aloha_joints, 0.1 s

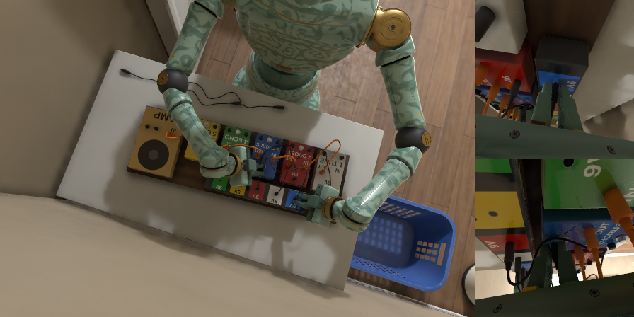R joints 84 15 -61 75 127 -101 -25, 561 28 882, -20 59 -78, -94 -34 -2, 10. L joints 83 38 -57 76 133 -104 -27, 610 171 884, -4 -60 -80, 100 -5 -1, 10. Torso joints 197. Base. Camera 724 9 1944, -17 -5 -98, -31 95 0
[1.457, 0.663, -0.995, 1.327, 2.323, -1.809, -0.473, 0.09, 1.470, 0.258, -1.057, 1.306, 2.209, -1.764, -0.440, 0.09, 0.197, 0.000, 0.000, 0.000]

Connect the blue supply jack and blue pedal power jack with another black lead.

[1.442, 0.656, -0.999, 1.319, 2.304, -1.802, -0.485, 0.00, 1.458, 0.252, -1.063, 1.293, 2.196, -1.762, -0.453, 0.00, 0.196, 0.000, 0.000, 0.000]
